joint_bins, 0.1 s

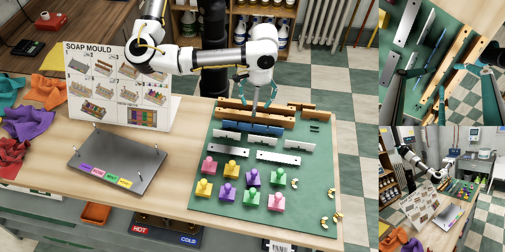R joints 40 52 -48 107 -118 97 98, 441 -230 76, 0 0 -100, -56 83 0, 61, tips 0 -26 199, 37 21 199, -37 21 199. Torso joints 496. Base. Camera 899 -878 914, -51 39 -76, 66 75 -6

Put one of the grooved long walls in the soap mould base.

126 127 127 127 126 126 128 90 128 128 128 128 128 128 128 128 128 128 128 128 128
